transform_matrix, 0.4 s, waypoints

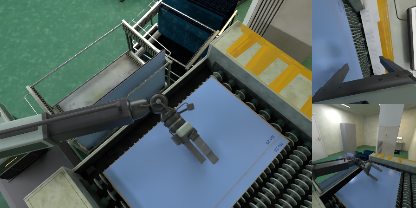R 666 673 945, 97 -1 -23, 23 0 97, 110. Camera 663 463 1737, -31 26 -91, 68 73 -2
matrix: 0.009 0.233 0.973 0.666 1.000 -0.004 -0.009 0.673 0.001 0.973 -0.233 0.945; gripper: 0.110

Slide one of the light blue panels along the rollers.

matrix: 0.009 0.259 0.966 0.668 1.000 -0.001 -0.010 0.672 -0.001 0.966 -0.259 0.939
